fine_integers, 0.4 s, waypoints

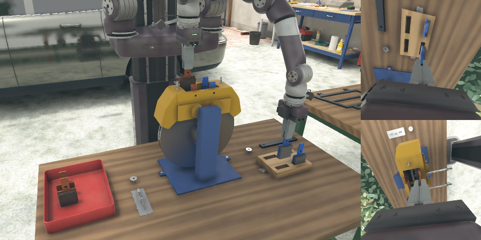R 346 -30 1108, 1 0 -100, -100 0 -1, 5. L 519 293 869, 1 0 -100, 100 1 1, 5. Base. Camera 1196 -398 1377, -82 33 -46, 37 93 1
34632,-2985,110800,-22179,22142,-68,484,51933,29265,86917,21991,22283,122,479,0,0,0

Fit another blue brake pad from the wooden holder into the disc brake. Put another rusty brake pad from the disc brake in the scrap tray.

34926,-4995,117150,-22167,22141,-60,0,49354,24356,101036,22021,22296,45,0,-8,-2,0
